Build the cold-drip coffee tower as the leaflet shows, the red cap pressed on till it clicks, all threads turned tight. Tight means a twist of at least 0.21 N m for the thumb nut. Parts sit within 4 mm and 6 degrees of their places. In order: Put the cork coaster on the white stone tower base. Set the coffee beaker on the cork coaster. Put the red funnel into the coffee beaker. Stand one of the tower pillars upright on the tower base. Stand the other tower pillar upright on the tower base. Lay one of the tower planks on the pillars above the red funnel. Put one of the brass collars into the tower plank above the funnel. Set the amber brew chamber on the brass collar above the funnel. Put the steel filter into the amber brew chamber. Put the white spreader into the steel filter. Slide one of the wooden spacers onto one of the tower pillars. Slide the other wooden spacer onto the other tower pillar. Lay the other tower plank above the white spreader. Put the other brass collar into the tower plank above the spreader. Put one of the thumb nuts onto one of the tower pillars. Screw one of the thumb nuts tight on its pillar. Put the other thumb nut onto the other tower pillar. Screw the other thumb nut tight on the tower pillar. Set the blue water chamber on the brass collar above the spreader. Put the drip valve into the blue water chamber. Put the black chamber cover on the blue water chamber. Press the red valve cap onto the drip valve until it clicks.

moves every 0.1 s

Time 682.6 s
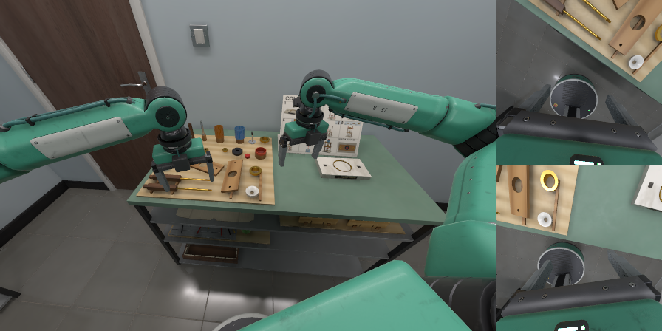C541 R540587355500600500595500531110e626544322 L460589332499600500595501532110e377545289 E482541

R499499499 L499499499
R499497499 L499497499
R500493499e499494501 L500493499e500495500
R500486498e499487501 L500487498e500488500
R499480498e499482501 L499481498e500482500
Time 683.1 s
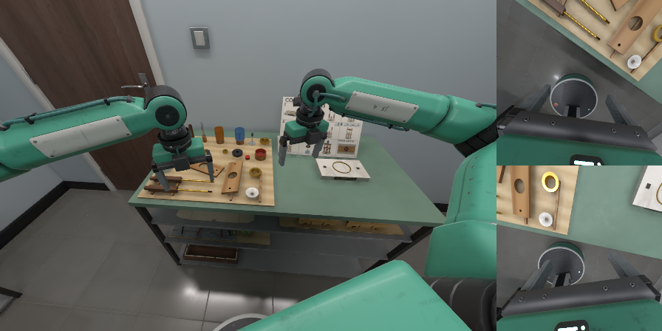C541 R540586355500600499595500531110e626544322 L460589332499600500595501532110e377544289 E482541

R499476498e498481502 L499476498e500481500
R499475499e498480502 L499475499e501480501
R500476499e498478502 L500476499e501479501
R500478499e499478501 L500478499e500479501
R500477499e499477501 L500477499e500479500
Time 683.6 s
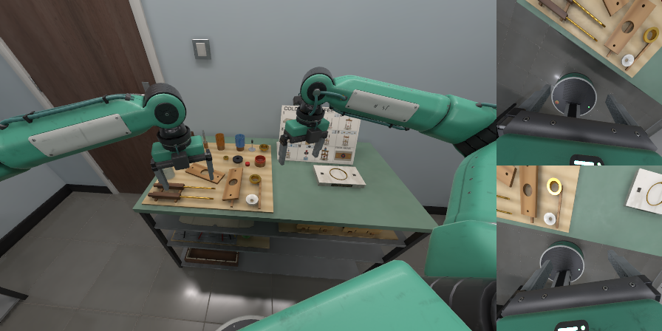C541 R540586355500600499595500531110e626545322 L460587332499600500595501532110e377545289 E482541

R499478499e498478501 L499478499e500480500
R499480498e498482502 L499481498e500482500
R499479498e499482502 L499480498e500482500
R499478499e499480501 L500479499e500481501
R499479499e499479501 L500479499e500481501
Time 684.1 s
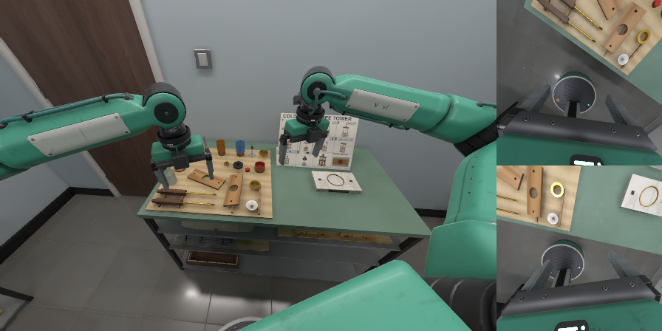C541 R540585355500600499595500531110e626545322 L460587332499600500595501532110e377545289 E482541

R499478498e499479501 L499478498e500480500
R500480498e499481501 L499480498e500481500
R500481499e499482501 L499481499e500482500
R499481499e498482502 L500482499e500484501
R499479499e498480502 L500480499e500482501
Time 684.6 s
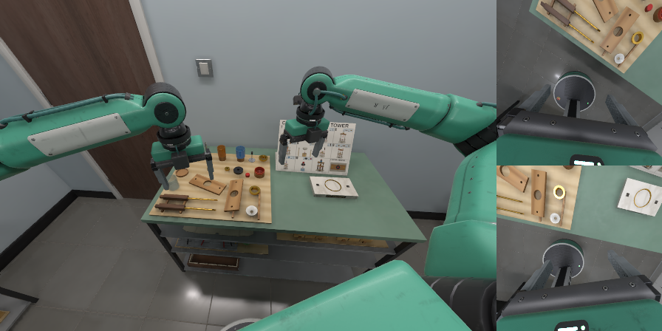C541 R540585355500600499595500531110e626545322 L460587332499600500595501532110e377545289 E482541

R499481498e499480501 L499482498e500481500
R499486498e499483501 L499486498e500484500
R499492498e499490501 L499492498e500492501
R500497499
hold
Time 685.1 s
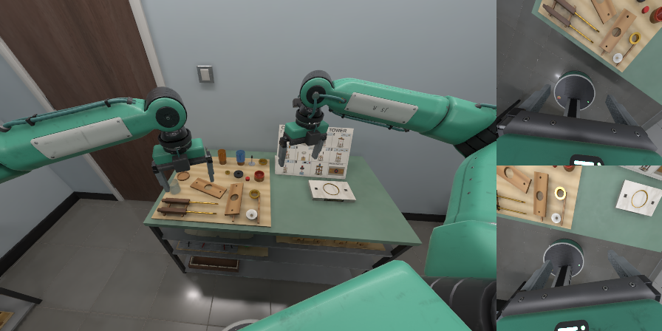C541 R540587355500600499595500531110e626544322 L460589332499600500595501532110e377545289 E482541

hold
hold
hold
B501500497
B505498490
B509496480
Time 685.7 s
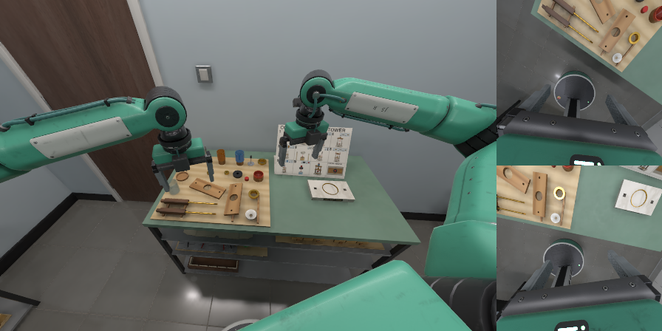C541 R540587355500600500595500531110e627544323 L460589332499600500595500532110e377545289 E482541

B514495469
B518493459
B523491450
B526490443
B528489436
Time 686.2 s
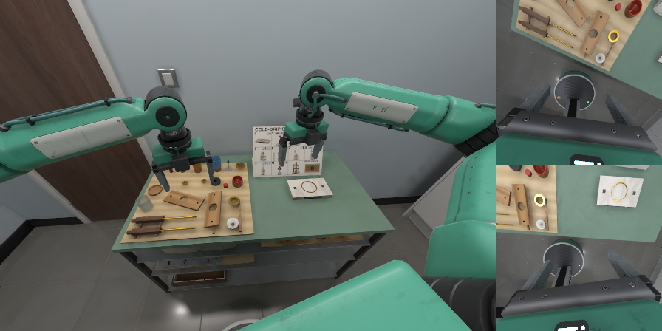C541 R540587355500600499595500531110e626544322 L460589332499600500595501532110e377545289 E482541

B531487429
B533485425
B535485422
B535485421
B536485418
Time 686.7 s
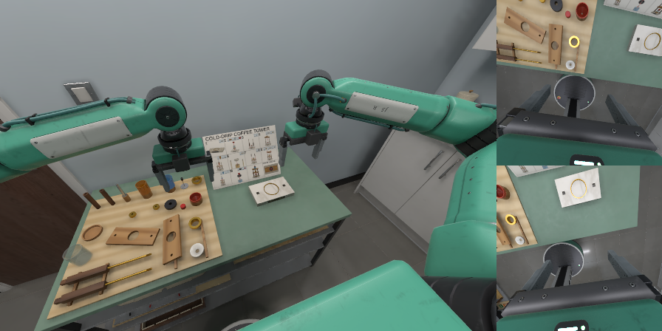C541 R540587355500600499595500531110e627544322 L460589332499600500595501532110e377545288 E482541

B535485419
B534485422
B533486426
B530487432
B527488437
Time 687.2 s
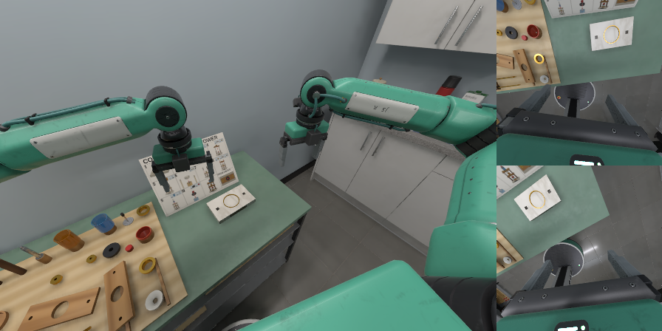C541 R540587354500600499595500531110e626544321 L460589332499600500595501532110e377544288 E482541

B524490446
B521492454
B517494463
B512496472
B507497483
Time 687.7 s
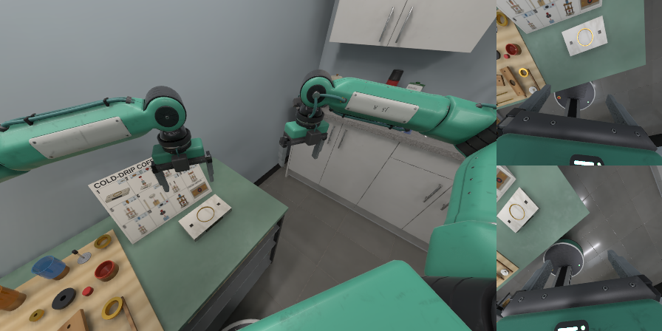C541 R540587354500600499595500531110e626544321 L460589331499600500595501532110e377544288 E482541

B503499493
hold
hold
hold
hold
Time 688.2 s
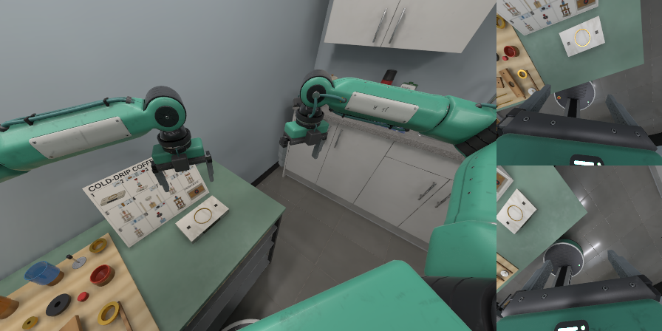C541 R540587355500600500595500531110e627544322 L460589332499600500595501532110e377545289 E482541

hold
hold
hold
hold
hold
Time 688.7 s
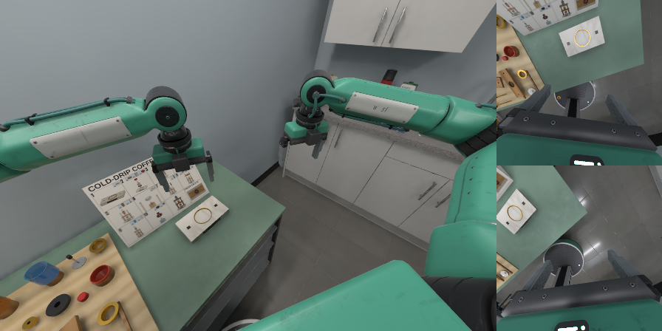C541 R540587355500600499595500531110e626544322 L460589332499600500595501532110e377545289 E482541

E502500
E517502
E544506
E578512
E609516
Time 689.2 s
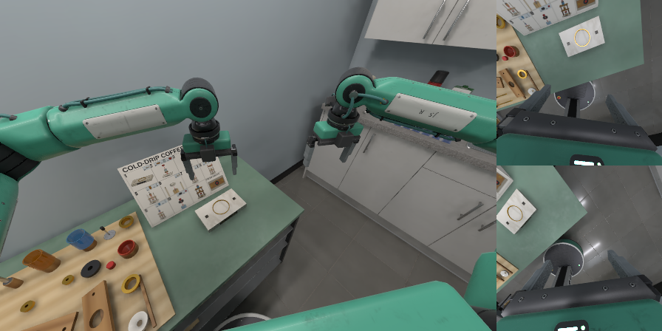C543 R565586344500600499599500511110e643543294 L482588338499600500599501512110e392544313 E493543

E631519
E638520
E632519
E611516
E579511
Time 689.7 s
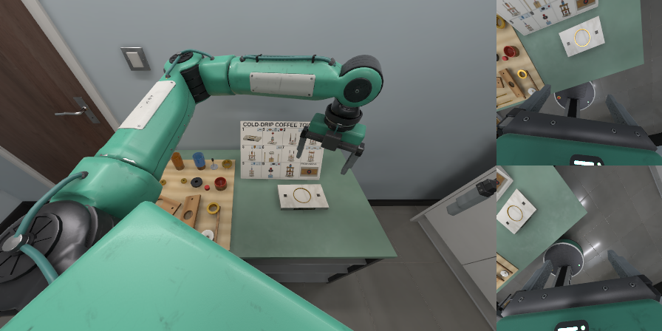C548 R624584279500600500584500446110e653541191 L555586326499600500585501447110e469542363 E532548

hold
hold
hold
hold
hold
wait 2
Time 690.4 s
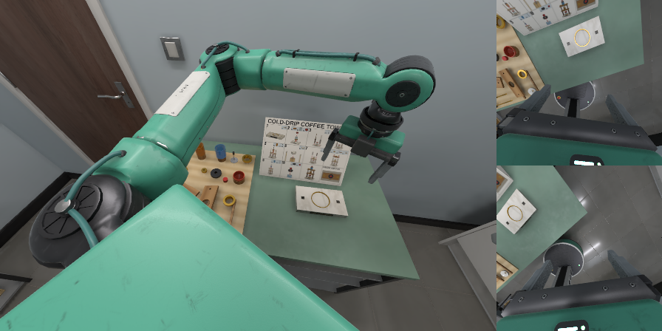C549 R628584266500600500578500438110e648541176 L565586320499600500579501438110e483542365 E538549

L490502504500500499496
L479506510500500499492
L467510517
L459512521501500499496
L455514523
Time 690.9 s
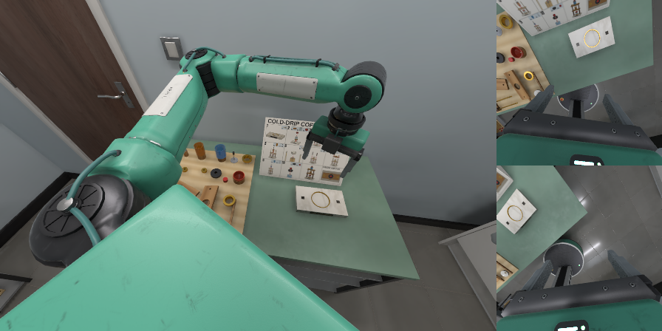C549 R628584266499600500578500438110e648541176 L550591328501600501579500438098e469545369 E538549

L454514523501500499496
L454514522501500499500e445510503
L453514522e445509499
L454514522501500500500e445509496
L454515522502500499500e444509492
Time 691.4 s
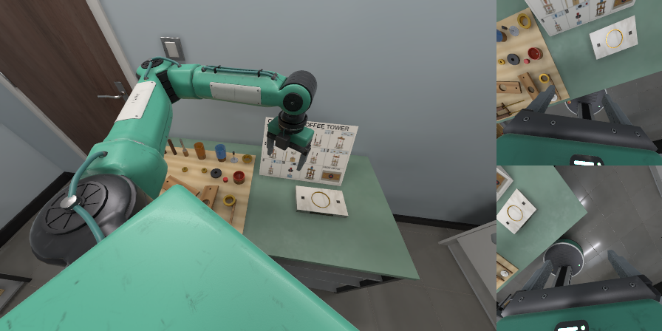C549 R628584266499600500578500438110e649541176 L526599341503600503579500438094e439551370 E538549

L454514522
L453514520
L453514519501500499500
L454514519502500499500
L453514519
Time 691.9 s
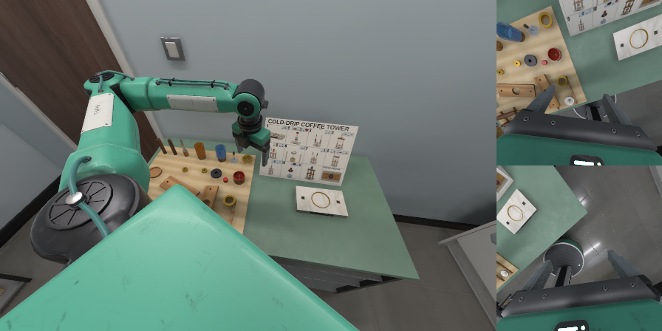C549 R628584266500600500578500438110e649541176 L502607353505600506579500438094e408556360 E538549

L453515519502499499500
L453515518
L454514517501500499500
L453514517
L453514517502500500500
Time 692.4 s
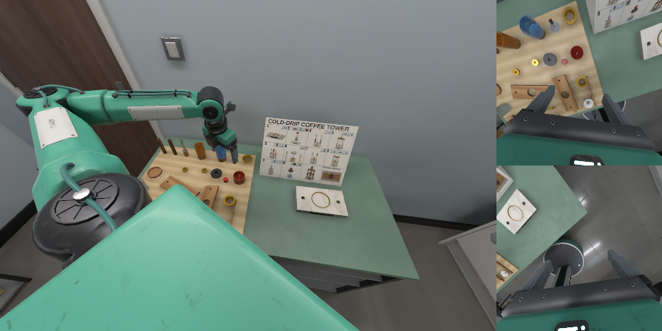C549 R628584266500600500578500438110e649541176 L476616363506600507579499439094e382557342 E538549

L453514516502500499500
L453513516502500499500e470497463
L452513515e473499464
L453514514502499499500
L452514515
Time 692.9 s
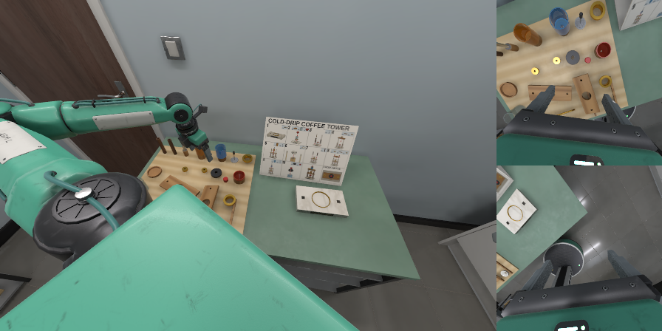C549 R629583266500600500578500438110e649541176 L450623372508599510579500439094e367555321 E538549

L451514514501500499500
L451514514502500499500e486497470
L452514513e488499473
L451514512502500500500e492498478
L451514512502500499500e494497481
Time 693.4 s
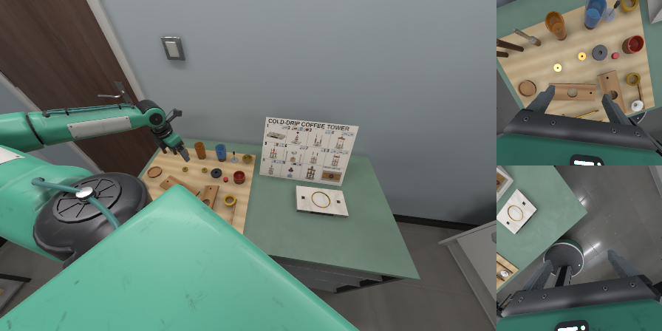C549 R629583266500600500578500438110e649541176 L427631379510599512579500439094e360552305 E538549

L451514512e494499482
L451514511
L451514510502499499500
L450515510
L451516509502500500500e498502493
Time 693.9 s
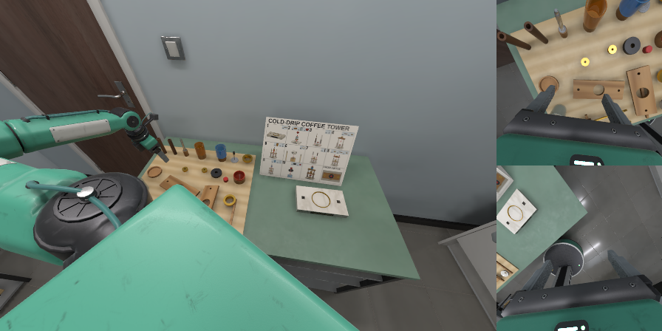C549 R629583266500600500578500438110e649541176 L397640386512598514579499439094e357551297 E538549

L453519508502500500500e499505497
L457527507e500508502
L462534506501500499500
L470539505
L476539503501499500500
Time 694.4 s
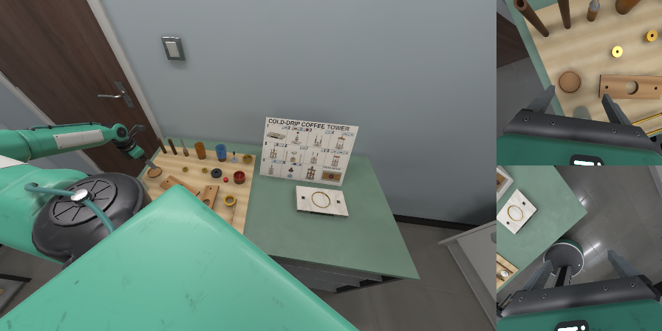C549 R629584266500600500578500438110e650541176 L377658390513598516579499439094e358556299 E538549

L484532502
L489521500
L495510499
L499502499
hold
hold
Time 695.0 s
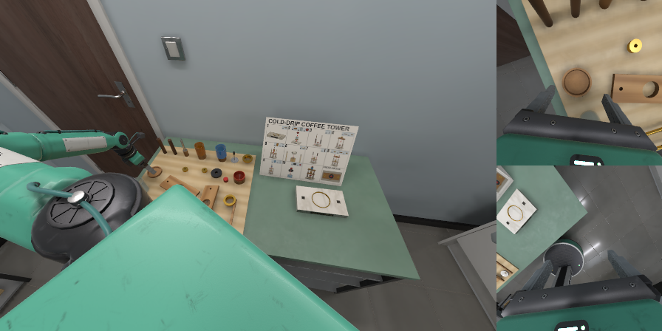C549 R629584266500600500578500438110e649541176 L373666390513598516579500439094e359558304 E538549

hold
hold
L500498498
L501497498
hold
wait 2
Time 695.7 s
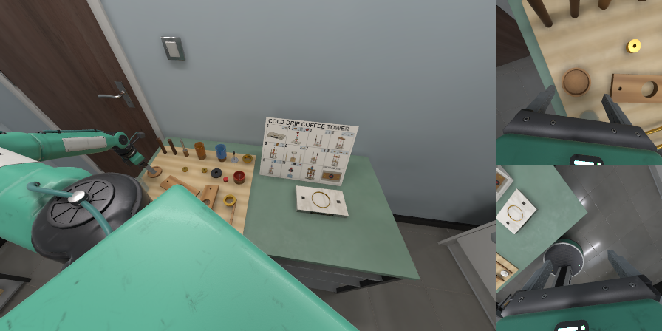C549 R629584266500600500578500438110e649541176 L373666390513598516579500439094e359558304 E538549

L500506502
L501514505
L502520508
L501522508
L500519505e511499525
